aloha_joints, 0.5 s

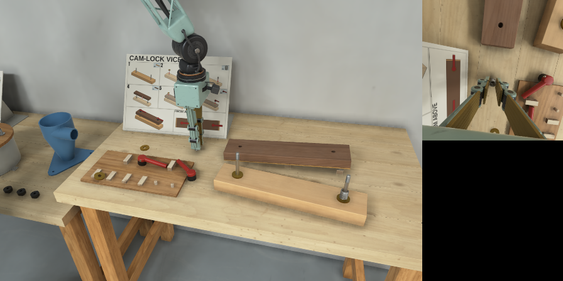R joints -44 57 93 0 29 -136, 640 579 856, 0 0 -100, 0 -100 0, 19. Torso joints 242. Camera 975 -330 1490, -25 80 -55, 96 27 -4
[-0.760, 1.002, 1.626, 0.000, 0.514, -2.380, 0.11, 0.242]

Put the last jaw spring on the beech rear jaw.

[-0.722, 0.947, 1.627, 0.004, 0.568, -2.382, 0.06, 0.243]
